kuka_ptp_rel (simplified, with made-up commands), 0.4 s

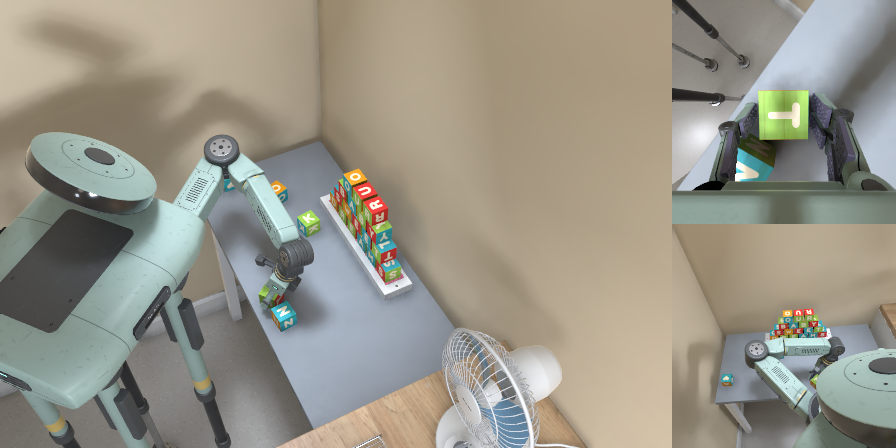R joints -8 100 95 136 75 98 146, 404 -194 34, 3 38 -93, 100 -6 1, 68. Torso joints 607. Camera -559 -819 1620, 60 27 -75, 39 -92 -1

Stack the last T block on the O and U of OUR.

PTP_REL {A1 -0.08, A2 -0.17, A3 0.19, A4 0.02, A5 0.26, A6 -0.18, A7 0.09}
GRIP(41.9)
